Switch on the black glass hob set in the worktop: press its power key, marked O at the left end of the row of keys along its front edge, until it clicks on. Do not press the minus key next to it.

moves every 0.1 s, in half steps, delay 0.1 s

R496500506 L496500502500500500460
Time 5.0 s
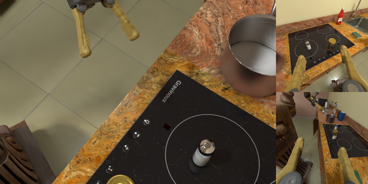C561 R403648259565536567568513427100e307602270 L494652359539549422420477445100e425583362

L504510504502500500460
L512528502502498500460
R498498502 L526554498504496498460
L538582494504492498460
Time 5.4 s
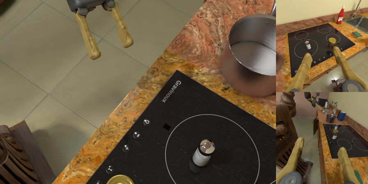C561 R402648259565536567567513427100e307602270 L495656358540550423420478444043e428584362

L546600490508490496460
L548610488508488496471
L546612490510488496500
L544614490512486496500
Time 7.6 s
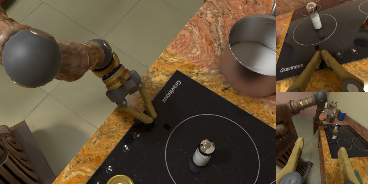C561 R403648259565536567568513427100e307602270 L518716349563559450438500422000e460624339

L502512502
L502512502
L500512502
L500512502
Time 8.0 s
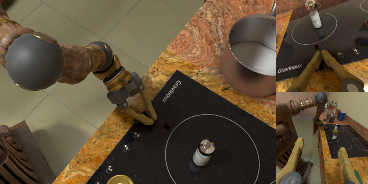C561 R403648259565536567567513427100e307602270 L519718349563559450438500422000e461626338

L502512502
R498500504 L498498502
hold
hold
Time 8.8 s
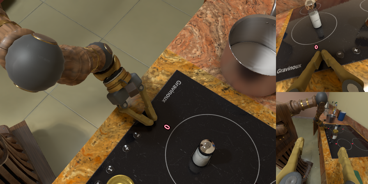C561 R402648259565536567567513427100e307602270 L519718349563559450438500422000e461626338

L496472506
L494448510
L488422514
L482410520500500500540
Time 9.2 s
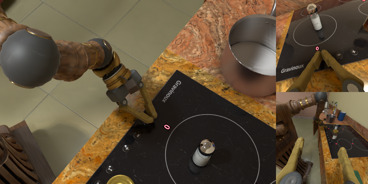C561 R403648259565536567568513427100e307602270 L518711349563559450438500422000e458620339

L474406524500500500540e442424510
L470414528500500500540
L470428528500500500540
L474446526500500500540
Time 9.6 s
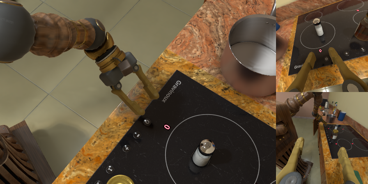C561 R402648259565536567568513427100e307602270 L514697353563559450438500422060e450607343

L480464520500500500540
L488478514
hold
L496494506
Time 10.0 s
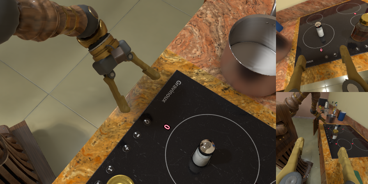C561 R403648259565536567568513427100e307602270 L511692355563559450438500422100e446603345

hold
hold
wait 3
L500500506
L500498510
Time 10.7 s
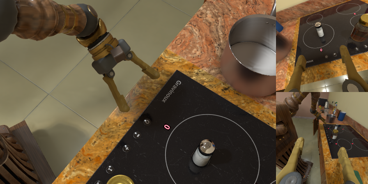C561 R403648259565536567568513427100e307602270 L511692355563559450438500422100e446603344

hold
hold
hold
hold
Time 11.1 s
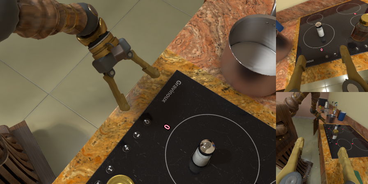C561 R403648259565536567568513427100e307602270 L511692355563559450438500422100e446603345

hold
hold
hold
hold
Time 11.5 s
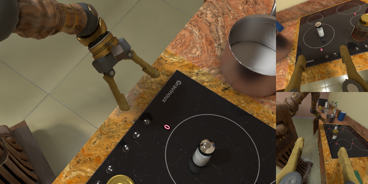C561 R403648259565536567567513427100e307602270 L511692355563559450438500422100e446603345

hold
hold
hold
hold
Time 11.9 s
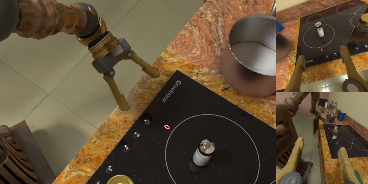C561 R403648259565536567568513427100e307602270 L511692355563559450438500422100e446603345

done
